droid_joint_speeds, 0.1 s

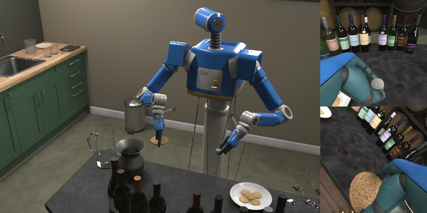R joints 21 35 -26 117 29 -79 25, 536 -130 147, 1 1 -100, 94 34 1, 67, tips 15 -9 123, 15 102 124, 6 44 72. L joints 4 43 -9 119 44 -56 57, 548 210 181, 16 -62 -76, -97 -25 0, 16, tips 15 -25 124, 15 -68 125, 6 -44 72. Torso joints 795. Base. Camera 1975 561 1127, -81 -39 -44, -43 90 0

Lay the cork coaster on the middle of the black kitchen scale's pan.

[0.02, -0.01, -0.01, -0.04, 0.00, 0.00, 0.00, 0.45, 0.000, 0.000, 0.000, 0.000, 0.000, 0.000, 0.000, 0.000, 0.000, 0.02, 0.00, -0.01, -0.04, 0.02, 0.01, -0.02, 0.86, 0.000, 0.000, 0.000, 0.000, 0.000, 0.000, 0.000, 0.000, 0.000, 0.000, -0.207, -0.219, -0.21]
